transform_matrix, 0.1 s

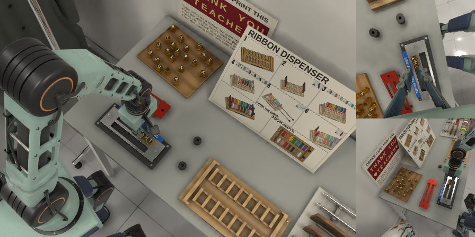R 348 82 69, 1 1 -100, -97 -24 -1, 22. Camera 172 -299 1129, 25 30 -92, 81 -59 3
matrix: 0.239 -0.971 0.007 0.348 -0.971 -0.239 0.006 0.082 -0.004 -0.009 -1.000 0.069; gripper: 0.022

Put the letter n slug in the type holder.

matrix: 0.028 -1.000 0.009 0.385 -1.000 -0.028 0.004 0.101 -0.004 -0.009 -1.000 0.080
